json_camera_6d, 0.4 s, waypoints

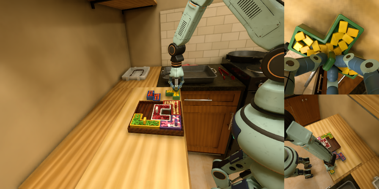R 224 -39 861, 11 89 45, 20 -46 86, 10, tips 0 -16 146, 9 7 144, -9 7 144. Base. Camera 439, -11 -88 -46
{"arm": {"position": [0.224, -0.039, 0.861], "rotation": [-0.973, -0.002, 0.230, 0.205, -0.465, 0.861], "gripper": 0.010, "thumb": [0.000, -0.016, 0.146], "index": [0.009, 0.007, 0.144], "middle": [-0.009, 0.007, 0.144]}, "base": [0.000, 0.000, 0.000]}

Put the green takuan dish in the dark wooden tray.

{"arm": {"position": [0.221, -0.063, 0.848], "rotation": [-0.974, 0.004, 0.228, 0.201, -0.462, 0.864], "gripper": 0.000, "thumb": [0.000, -0.006, 0.141], "index": [0.006, -0.002, 0.141], "middle": [-0.006, -0.001, 0.141]}, "base": [-0.001, 0.000, 0.000]}
